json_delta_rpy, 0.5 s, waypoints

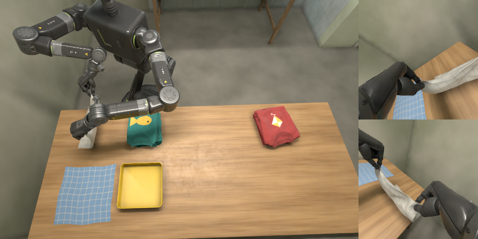R 366 15 181, 35 21 -91, 80 -57 18, 0, tips 12 39 125, 17 51 125, 6 45 63, -10 43 56, -22 42 51. L 563 139 191, 16 -10 -98, -59 79 -17, 0, tips 20 -43 125, 17 -52 126, 6 -45 63, -10 -43 56, -22 -42 51. Base. Camera 638 715 1074, -37 -20 -91, -47 88 -1

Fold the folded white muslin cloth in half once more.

{"right": {"position": {"x": -21.5, "y": 37.0, "z": -26.9}, "rotation": {"roll": -1.1, "pitch": -2.0, "yaw": -0.1}, "thumb": {"thumb_x": 5.5, "thumb_y": 22.5, "thumb_z": -9.2}, "index": {"index_x": 4.2, "index_y": -21.1, "index_z": -9.7}, "middle": {"middle_x": 0.0, "middle_y": 0.1, "middle_z": 0.0}, "ring": {"ring_x": -0.5, "ring_y": -0.4, "ring_z": -0.4}, "little": {"little_x": 0.4, "little_y": 0.0, "little_z": -0.1}}, "left": {"position": {"x": -23.2, "y": 39.0, "z": -28.2}, "rotation": {"roll": -1.9, "pitch": -1.2, "yaw": 0.1}, "thumb": {"thumb_x": -2.4, "thumb_y": -21.6, "thumb_z": -9.4}, "index": {"index_x": 3.9, "index_y": 22.1, "index_z": -10.0}, "middle": {"middle_x": 0.0, "middle_y": 0.0, "middle_z": 0.4}, "ring": {"ring_x": 0.0, "ring_y": 0.3, "ring_z": 0.0}, "little": {"little_x": 0.7, "little_y": 0.8, "little_z": 0.6}}, "base": {"forward": 0.0, "left": 0.2, "turn_left": 0.0}}
